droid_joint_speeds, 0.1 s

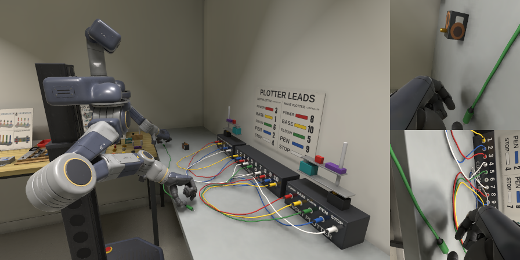R joints 102 75 -146 138 -22 -57 39, 323 -297 25, 32 -53 -79, 87 50 1, 10, tips 17 29 107, 17 65 108, 6 43 74, -10 40 66, -22 39 59. L joints 91 86 -137 127 -5 -72 64, 336 429 26, 1 65 -76, -100 -2 -4, 10, tips 17 -29 106, 17 -65 108, 6 -44 74, -10 -40 66, -22 -39 59. Torso joints 526. Base. Camera 154 -912 486, 29 92 -27, 95 -30 -1

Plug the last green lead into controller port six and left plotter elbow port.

[-0.14, -0.04, -0.09, -0.21, 0.01, 0.08, 0.16, 0.90, 0.000, 0.000, 0.000, 0.000, 0.000, 0.000, 0.000, 0.000, 0.000, 0.000, 0.000, 0.000, 0.000, 0.000, 0.000, -0.06, -0.22, -0.13, -0.19, -0.14, -0.08, 0.08, 0.89, 0.000, 0.000, 0.000, 0.000, 0.000, 0.000, 0.000, 0.000, 0.000, 0.000, 0.000, 0.000, 0.000, 0.000, 0.000, 0.007, 0.000, 0.000, 0.00]
